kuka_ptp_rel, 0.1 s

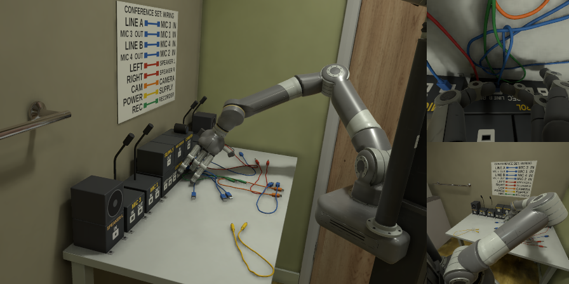R joints 29 53 71 106 -81 43 -71, 651 284 39, 35 36 -86, -66 75 5, 8, tips 0 -17 158, 30 94 176, 0 14 162, -30 95 176. Torso joints 563. Camera -430 1059 574, 74 -60 -30, -61 -79 7

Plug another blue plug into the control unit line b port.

PTP_REL {A1 1.06, A2 -0.07, A3 0.84, A4 0.88, A5 -0.42, A6 0.22, A7 0.17}
GRIP(8.6)
SET_thumb({thumb_x 0.0, thumb_y -1.0, thumb_z 0.0})
SET_middle({middle_x 0.0, middle_y 2.0, middle_z 0.0})
SET_torso({t1 -1.6})
